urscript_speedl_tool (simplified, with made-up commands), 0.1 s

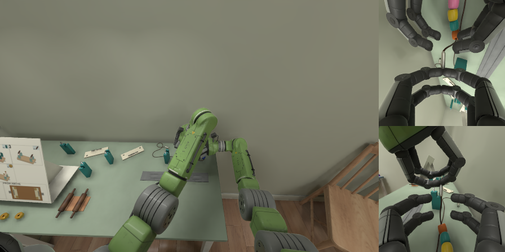R -2 566 491, -100 3 2, 2 0 100, 31, tips 19 -24 131, 18 23 131, -18 23 131, -18 -24 131. L -52 530 493, -42 83 38, -17 33 -93, 0, tips 18 8 130, 18 -5 130, -18 -6 130, -18 5 130. Base. Camera 668, 0 66 76, 100 0 0

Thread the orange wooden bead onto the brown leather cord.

right: speedl(in_tool([0.000, 0.000, 0.000, 0.00, 0.00, 0.00]), a=5)
right: rq_move(215)
right: set_thumb([0.000, 0.000, 0.000])
right: set_index([0.000, 0.000, 0.000])
right: set_middle([0.000, 0.000, 0.000])
right: set_ring([0.000, 0.000, 0.000])
left: speedl(in_tool([0.020, 0.010, 0.026, 0.00, 0.61, -0.25]), a=5)
left: rq_move(255)
left: set_thumb([0.000, 0.000, 0.000])
left: set_index([0.000, 0.000, 0.000])
left: set_middle([0.000, 0.000, 0.000])
left: set_ring([0.000, 0.000, 0.000])
set_base([0.000, 0.000, 0.00])
